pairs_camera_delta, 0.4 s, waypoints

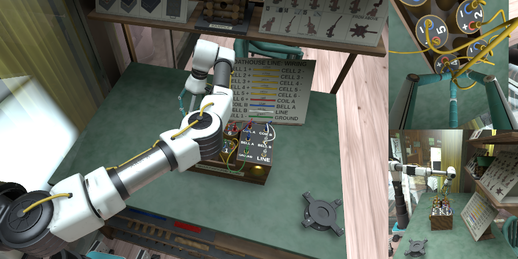R -25 -49 1062, -21 71 67, -88 16 -44, 7, tips 0 -9 198, 8 5 200, -10 6 200. Base. Camera 992, -3 -62 -78

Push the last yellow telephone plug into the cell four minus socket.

position x=+3 y=-2 z=-1 rotation rx=-0.1 ry=+0.1 rz=+0.0 grip=-7 thumb thumb_x=+0 thumb_y=+4 thumb_z=-1 index index_x=-10 index_y=-5 index_z=-4 middle middle_x=+9 middle_y=-5 middle_z=-4 | base forward=+0 left=+0 turn_left=+0.0
